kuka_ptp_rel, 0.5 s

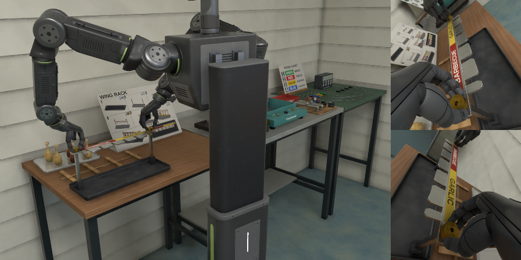R joints 110 0 -142 108 4 -9 107, 395 84 1038, 0 0 -100, 20 98 0, 18, tips 11 24 104, 20 55 105, 5 53 105, -8 35 48, -18 34 43. L joints -35 123 -30 106 23 35 37, 333 420 1037, -1 0 -100, -44 90 0, 20, tips 10 -22 104, 20 -52 104, 5 -56 105, -9 -36 47, -18 -35 42. Torso joints 908. Base. Camera -999 740 1534, 80 -51 -32, -54 -84 -2

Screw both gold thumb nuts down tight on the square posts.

R: PTP_REL {A1 -1.06, A2 0.23, A3 2.22, A4 3.11, A5 12.38, A6 -11.62, A7 -2.46}
R: GRIP(3.3)
R: SET_thumb({thumb_x 1.2, thumb_y 0.5, thumb_z -0.1})
R: SET_little({little_x -0.3, little_y 1.0, little_z -0.9})
L: PTP_REL {A1 1.44, A2 -1.02, A3 -0.98, A4 0.77, A5 1.72, A6 -1.90, A7 0.56}
L: GRIP(34.1)
L: SET_thumb({thumb_x 1.4, thumb_y 12.2, thumb_z 1.3})
L: SET_index({index_x 0.1, index_y -9.4, index_z 1.4})
L: SET_middle({middle_x 0.0, middle_y -9.3, middle_z 0.6})
L: SET_ring({ring_x 0.2, ring_y 0.7, ring_z 2.0})
L: SET_little({little_x 0.2, little_y 1.5, little_z 1.6})
